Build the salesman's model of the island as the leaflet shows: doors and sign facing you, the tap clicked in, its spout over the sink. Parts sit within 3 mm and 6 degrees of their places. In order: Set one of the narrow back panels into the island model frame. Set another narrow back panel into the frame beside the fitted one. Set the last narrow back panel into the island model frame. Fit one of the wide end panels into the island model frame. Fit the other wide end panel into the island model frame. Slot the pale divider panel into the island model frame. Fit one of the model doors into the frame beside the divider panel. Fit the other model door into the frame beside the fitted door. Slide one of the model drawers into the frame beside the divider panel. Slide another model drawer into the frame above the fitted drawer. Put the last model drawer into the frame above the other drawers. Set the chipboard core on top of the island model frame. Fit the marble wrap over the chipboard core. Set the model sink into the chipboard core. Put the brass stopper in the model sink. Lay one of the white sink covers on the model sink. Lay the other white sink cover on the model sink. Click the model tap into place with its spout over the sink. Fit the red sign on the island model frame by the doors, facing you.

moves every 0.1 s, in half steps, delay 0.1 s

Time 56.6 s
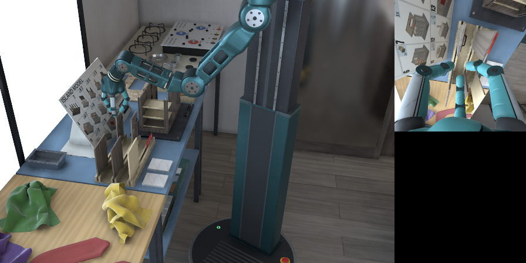C533 R416733639501600501591500458027t500478653i519511652m481511652e496691625

R475508392499476501500
R475508392499476501500
R476506399499478501500
R482504419499484501500
R488504445500488500500
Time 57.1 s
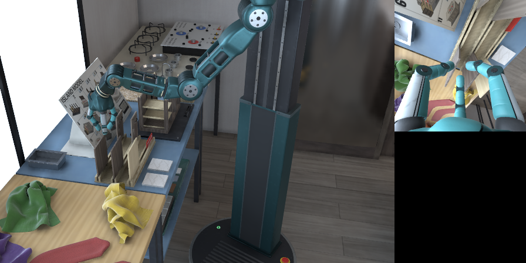C533 R410735611500600500598500478027t500478653i519511652m481511652e492687614

R493502473
R499500493497498500500
hold
hold
hold
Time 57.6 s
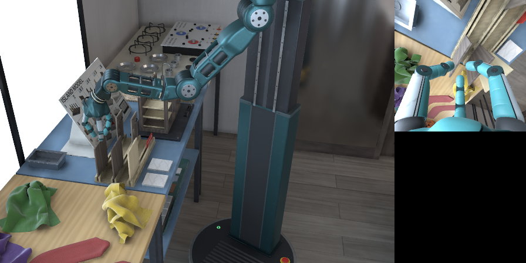C533 R409735605500600500598500482027t500478653i519511652m481511652e491686613

hold
R500518503501500501500
R501536504
R501542504
R499536501
